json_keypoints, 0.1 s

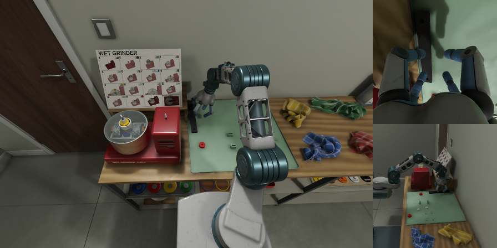R 673 74 68, 0 24 -97, -66 -73 -18, 66, tips 0 -43 158, 42 0 157, 0 43 157, -42 0 157. Base. Camera 15 163 776, 62 0 -79, -1 -100 0
{"arm": {"points": [673.1, 46.2, 184.8, 700.9, 106.1, 75.7, 644.2, 42.7, 60.6], "thumb": [0.0, -42.8, 157.6], "index": [42.3, 0.0, 157.4], "middle": [0.0, 42.6, 157.5], "ring": [-42.5, 0.0, 157.3]}, "base": [0.0, 0.0, 0.000]}

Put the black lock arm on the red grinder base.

{"arm": {"points": [671.7, 72.8, 194.5, 700.4, 111.1, 76.0, 642.7, 44.6, 73.3], "thumb": [0.0, -43.8, 157.7], "index": [43.3, 0.0, 157.3], "middle": [0.0, 43.5, 157.1], "ring": [-43.5, 0.0, 157.0]}, "base": [0.0, 0.1, 0.000]}
